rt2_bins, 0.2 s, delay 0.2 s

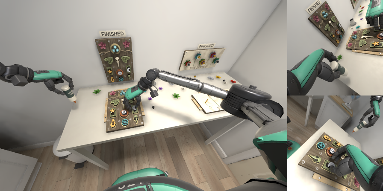R 452 -35 60, -1 1 -100, 4 100 1, 21, tips 15 28 125, 24 65 126, 6 65 125, -10 40 66, -22 39 59. L 542 287 162, 9 -7 -99, -75 65 -11, 28, tips 15 -25 124, 23 -68 125, 6 -68 125, -10 -43 55, -22 -42 51. Base. Head -12 42. Camera 112 -17 498, 68 -15 -72, -21 -98 1

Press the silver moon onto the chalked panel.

0 128 128 123 128 128 135 197 128 128 128 128 128 128 128 128 128 128 128 128 128 128 128 128 128 128 128 128 128 221 128 128 128 128 128 128 128 128 128 128 128 128 128 128 128 128 128 128 128 128
